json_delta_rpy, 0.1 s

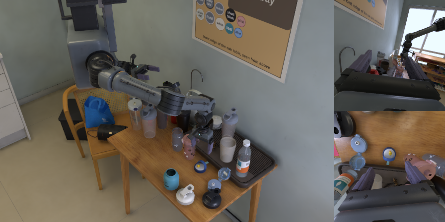R 485 -313 160, 0 0 -100, -69 72 0, 86. L 311 147 354, 70 -69 17, -70 -71 0, 94. Base. Camera 87 -1533 1410, 14 77 -62, 98 -19 -2

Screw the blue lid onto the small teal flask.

{"right": {"position": {"x": -0.5, "y": -0.8, "z": -12.9}, "rotation": {"roll": 0.0, "pitch": 0.1, "yaw": -3.9}}}
